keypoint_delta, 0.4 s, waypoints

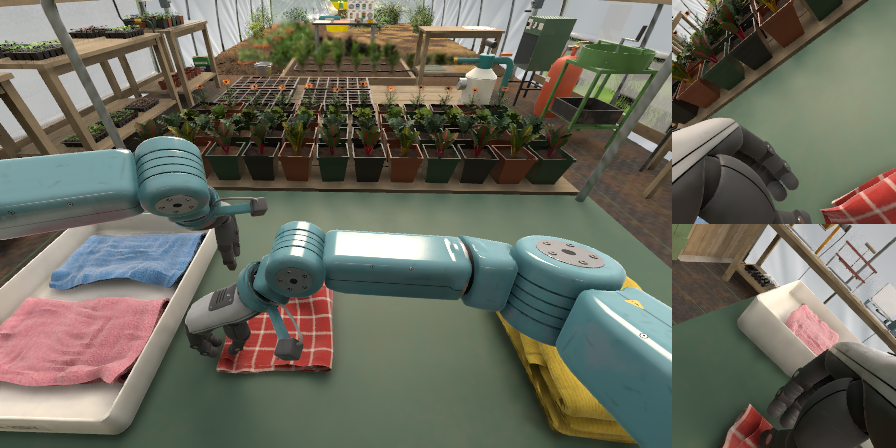R -172 426 213, -13 99 0, -99 -13 0, 12, tips 15 33 124, 21 61 126, 4 61 125. L -185 372 352, 4 99 -13, 26 -14 -96, 21, tips 15 -29 124, 21 -64 125, 4 -65 126. Base. Head 0 40. Camera 451, 0 64 77, 100 0 0

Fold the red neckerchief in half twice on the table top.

R500502500505501500496500500t500500500i500502500m500500500 L500500500499501504501499496t500500500i500499500m500500500 B500500500
